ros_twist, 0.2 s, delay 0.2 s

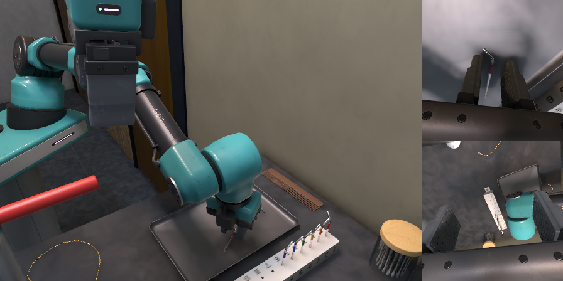R 753 -216 400, -9 -10 -99, -79 62 1, 94. L 818 1 30, -1 18 -98, 100 1 -1, 26. Camera 992 -433 530, -40 75 -53, 88 47 0

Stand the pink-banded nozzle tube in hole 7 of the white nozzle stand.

right_twist: {linear: {x: 0.000, y: 0.000, z: 0.000}, angular: {x: 0.00, y: 0.00, z: 0.00}}
right_gripper: {position: 0.094}
left_twist: {linear: {x: -0.002, y: -0.025, z: 0.049}, angular: {x: -1.02, y: -0.02, z: 0.00}}
left_gripper: {position: 0.026}
